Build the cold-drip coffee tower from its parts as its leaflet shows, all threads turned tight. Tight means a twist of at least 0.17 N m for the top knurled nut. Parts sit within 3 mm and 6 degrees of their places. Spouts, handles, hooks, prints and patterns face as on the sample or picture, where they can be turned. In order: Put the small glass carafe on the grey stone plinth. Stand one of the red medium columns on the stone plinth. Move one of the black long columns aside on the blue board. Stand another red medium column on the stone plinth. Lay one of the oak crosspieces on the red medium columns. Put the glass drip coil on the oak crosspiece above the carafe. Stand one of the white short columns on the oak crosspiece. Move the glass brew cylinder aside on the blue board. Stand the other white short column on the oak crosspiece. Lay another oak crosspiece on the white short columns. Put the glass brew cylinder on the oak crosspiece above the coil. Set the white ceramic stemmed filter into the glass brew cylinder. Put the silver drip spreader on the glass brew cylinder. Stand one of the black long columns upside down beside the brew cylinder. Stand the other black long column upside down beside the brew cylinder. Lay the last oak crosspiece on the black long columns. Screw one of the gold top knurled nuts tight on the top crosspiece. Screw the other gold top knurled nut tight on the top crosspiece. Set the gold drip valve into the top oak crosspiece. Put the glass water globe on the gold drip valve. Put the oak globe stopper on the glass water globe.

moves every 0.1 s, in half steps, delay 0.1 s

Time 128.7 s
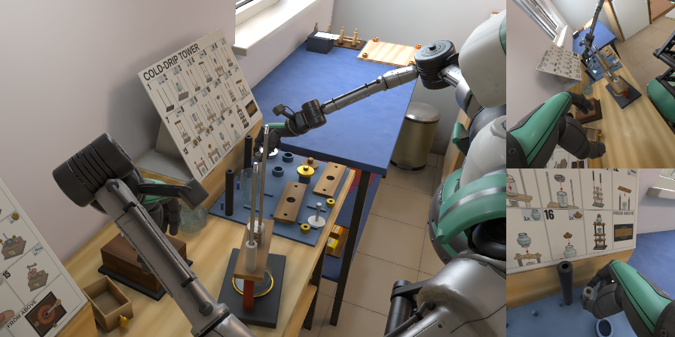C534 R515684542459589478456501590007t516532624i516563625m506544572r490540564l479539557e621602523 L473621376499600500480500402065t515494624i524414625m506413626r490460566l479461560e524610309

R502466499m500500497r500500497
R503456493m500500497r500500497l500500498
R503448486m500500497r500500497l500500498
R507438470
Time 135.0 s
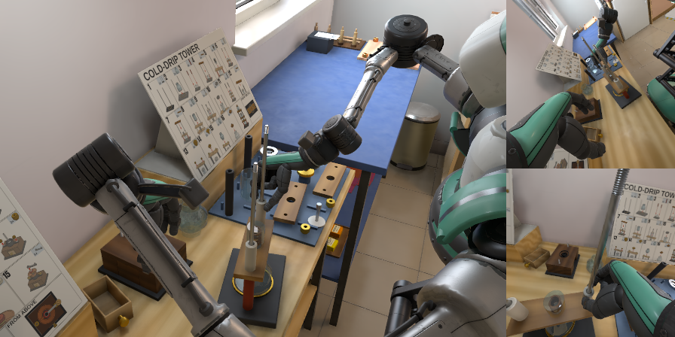C534 R515654445471589465423499564007t515532624i516563625m506545563r490543556l478542551e593586514 L473621376499600500480500402065t515494624i524414625m506413626r490460566l479461560e524610309

R500500500t500499500i500499500
R500498500i500501500
R501496502t500499500i500502500
R503496505t500498500i500502500
R508496509503500498500t500497500i500502500
R515496517506500494500t500492500i500506500m500499504r500498504l501498502
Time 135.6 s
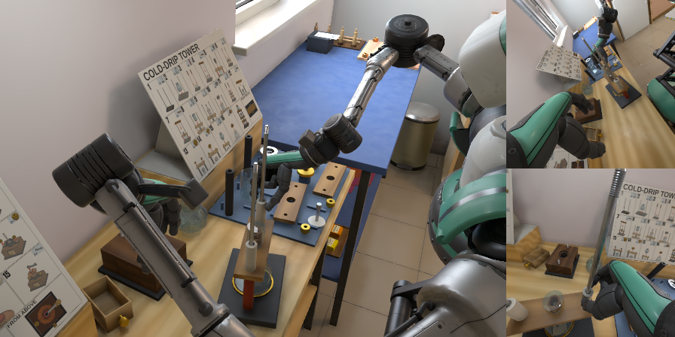C534 R515654446471589466423499564011t515529624i516565626m506545563r490543556l478542551e594585514 L473621376499600500480500402065t515494624i524414625m506413626r490460566l479461560e524610309

R520494525510500489500m500498507l500499503
R525492532515500486500i499504500m500498507r500498507l501498505
R526490533520500483500m500500506l500499504
R521490527520500483500m500501504r500500504e503470493
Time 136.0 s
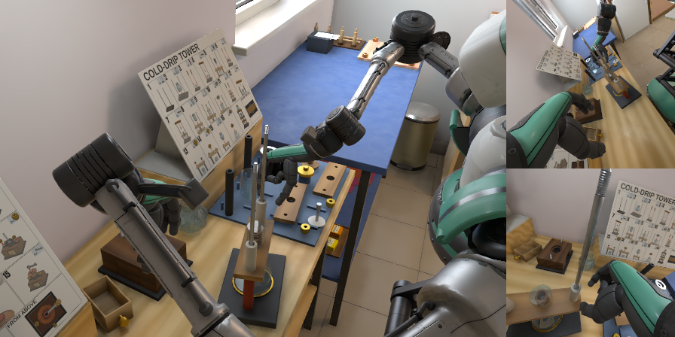C534 R520653452478594473423500564020t515522624i515571626m506543570r490541562l479540555e597583515 L473621376499600500480500402065t515494624i524414625m506413626r490460566l479461560e524610309

R517492520517500485500m500500502r500500502l500500502
R510496513511500491500m500500502r500500502
R504496507507500496500l500500502
Rm500501501
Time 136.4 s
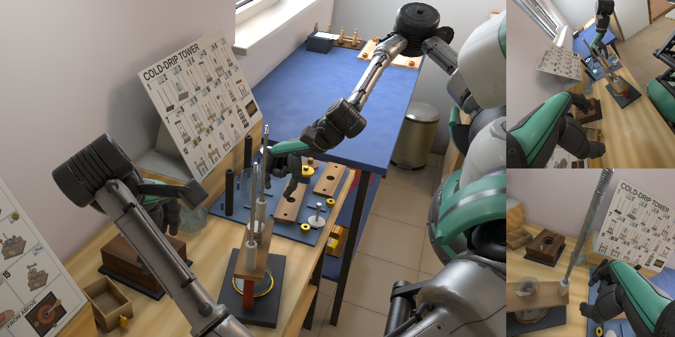C534 R523652456486598483423500564020t515522624i515571626m506543573r490541565l478540558e598579514 L473621376499600500480500402065t515494624i524414625m506413626r490460566l479461560e523611309

Rr500500501
R502500499l501499501
hold
Ri500501500
Rt500496501i501505501m499500504
Rt500486502i502516502m499504522
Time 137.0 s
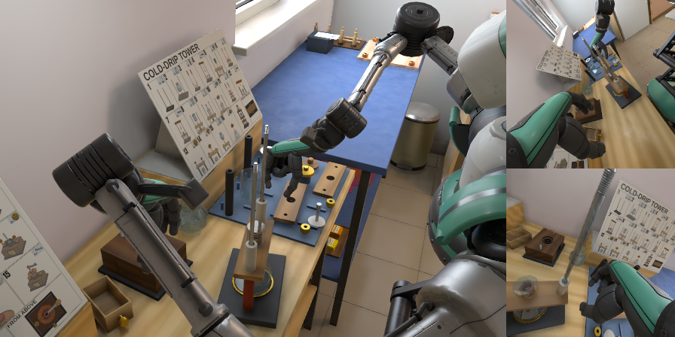C534 R523651456487598484423500564021t515522624i515572626m506544574r490541566l479539560e597578514 L473621376499600500480500402065t515494624i524414625m506413626r490460566l479461560e523611309

Rt500475501i505524501m498526543
Rt500472498i506527497m499552544
Rt500480497i507517497m500555526
Rm502534506
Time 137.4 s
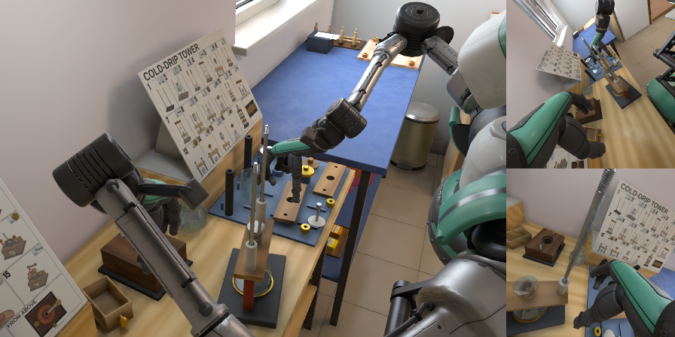C534 R523652456487598484423500564082t515494625i521601626m504581624r490541566l479539560e597578514 L473621376499600500480500402065t515494624i524414625m506413626r490460566l479461560e523611309

Ri502503499m502516500
hold
hold
R503506508502498499500t500508501i500494501m500495499
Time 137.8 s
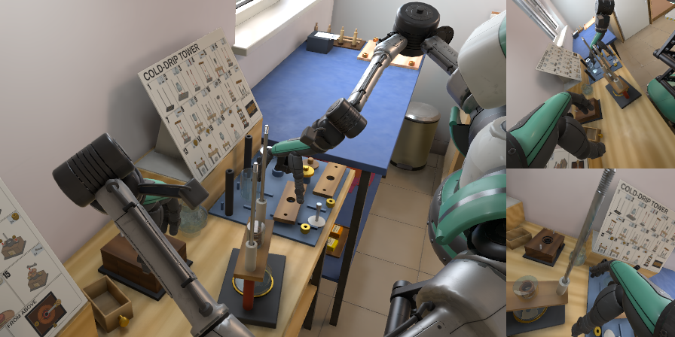C534 R523652456487598484423500564096t515488623i524605624m506606626r490541566l479539560e597578514 L473621376499600500480500402065t515494624i524414625m506413626r490460566l479461560e523611309

R506514520503494498500t500514501i500488501m500489499
R512530538507490496500t500515501i500486501m500489500
R516544556508486495500t500506500i500490500m500489500
R522556573510480494500t500504500i500496500m500495500
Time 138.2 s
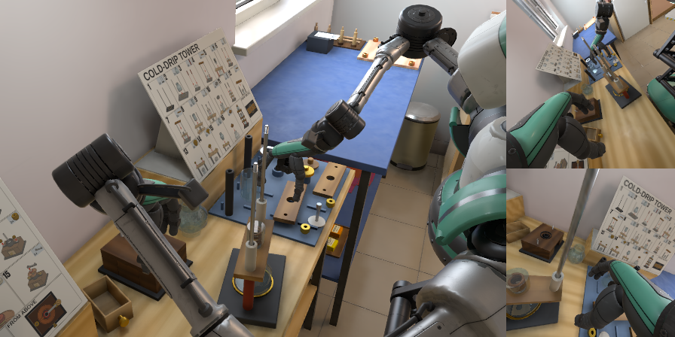C534 R525656462490599487420500560076t515502624i524592626m506595625r490541566l479539560e600580516 L473621376499600500480500402065t515494624i524414625m506413626r490460566l479461560e523611309

R524562584515478493500i500501500m500499500e570548532 Le500498500
R527568589516476492500t500507500i500499500m500499500r500500499l500500499e575564529
R527570589516476492500t500501500m500498500r500499500l500501500e576564523
R529570588514478492500t500504500m500497500e571550515
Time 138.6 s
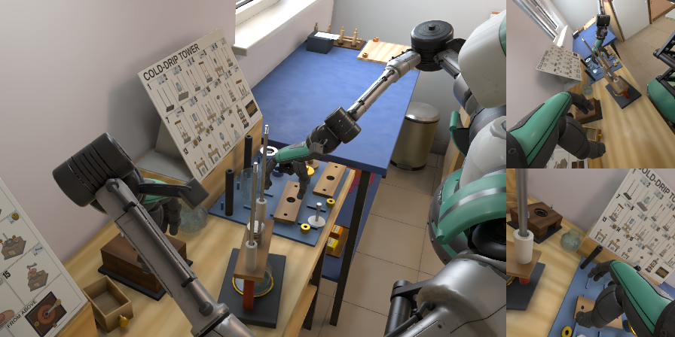C534 R530669479497600495411500546068t515507624i524589626m506591625r490540566l479539559e614590522 L473621376499600500480500402065t515494624i524414625m506413626r490460566l479461560e523610309

R526566583514478492500t500498500e559540508
R522562573513480494500
R518556559511484495500r500501500l500499500
R513544539508490497500
